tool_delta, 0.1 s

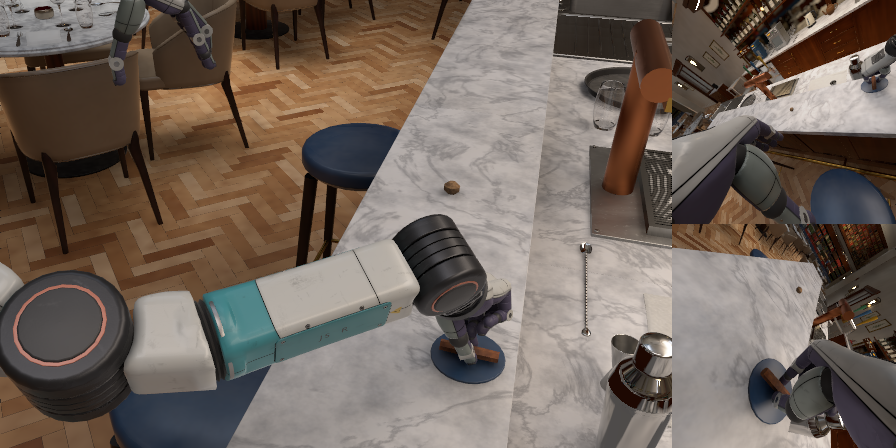R 162 551 584, 26 96 -8, 30 0 95, 0, tips 15 40 122, 16 66 123, 6 34 79, -9 30 71, -17 31 62. L -212 287 808, 0 100 0, -89 0 -46, 93, tips 15 10 122, 21 -103 119, 4 -105 123, -13 -106 119, -28 -101 98. Camera 572, 0 54 84, 100 0 0

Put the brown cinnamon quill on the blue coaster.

R502500499t499505499i500496499m500500499r500499498l501500501 L499502500
